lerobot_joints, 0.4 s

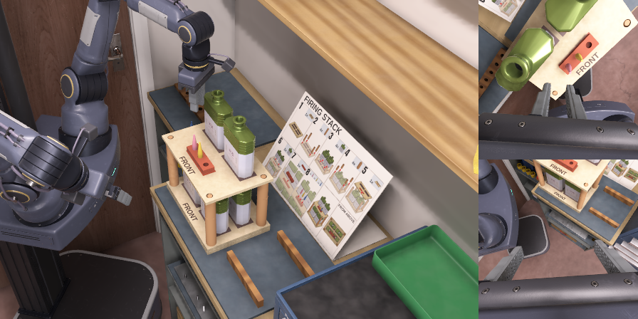R joints -9 -3 -33 81 13 100 -102, 349 -340 439, 10 54 -84, 98 -18 0, 110. L joints -34 24 -6 79 -15 88 16, 442 80 374, -2 0 -100, -24 -97 0, 22. Torso joints 567. Base. Camera 789 -1114 1300, -14 73 -67, 98 20 1
{"right_j1.pos": -9.2, "right_j2.pos": -2.5, "right_j3.pos": -33.3, "right_j4.pos": 81.1, "right_j5.pos": 12.7, "right_j6.pos": 100.3, "right_j7.pos": -102.4, "right_grip.pos": 100, "left_j1.pos": -33.5, "left_j2.pos": 24.1, "left_j3.pos": -6.1, "left_j4.pos": 78.8, "left_j5.pos": -14.7, "left_j6.pos": 88.0, "left_j7.pos": 15.8, "left_grip.pos": 20, "t1.pos": 567.3, "forward.pos": 0.0, "left.pos": 0.0, "turn_left.pos": 0.0}

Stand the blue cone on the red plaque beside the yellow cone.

{"right_j1.pos": -9.2, "right_j2.pos": -2.4, "right_j3.pos": -33.3, "right_j4.pos": 81.0, "right_j5.pos": 12.7, "right_j6.pos": 100.3, "right_j7.pos": -102.4, "right_grip.pos": 100, "left_j1.pos": -29.3, "left_j2.pos": 13.2, "left_j3.pos": -10.2, "left_j4.pos": 90.3, "left_j5.pos": -16.5, "left_j6.pos": 84.9, "left_j7.pos": 19.0, "left_grip.pos": 23, "t1.pos": 567.2, "forward.pos": 0.0, "left.pos": 0.0, "turn_left.pos": 0.0}
